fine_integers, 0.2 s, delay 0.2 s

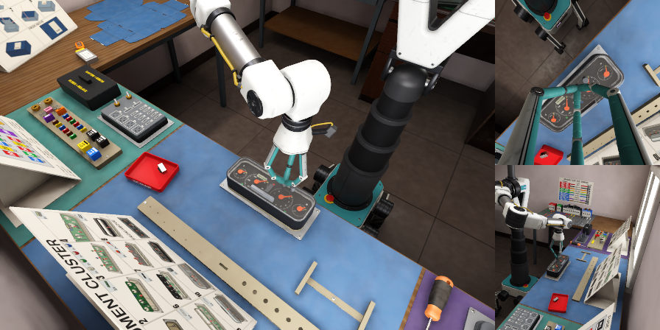R 422 -120 89, 0 0 -100, 96 27 0, 0, tips 0 -7 199, 5 2 200, -4 1 198. Base. Camera 811 62 684, -49 -38 -79, -62 78 0
42230,-12041,8863,18914,25037,36,0,0,-656,19901,530,163,19972,-418,141,19837,0,0,0

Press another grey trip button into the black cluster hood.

42121,-12131,9468,18919,25072,-43,63,0,236,19608,-719,-434,19475,792,-445,19491,-26,6,1
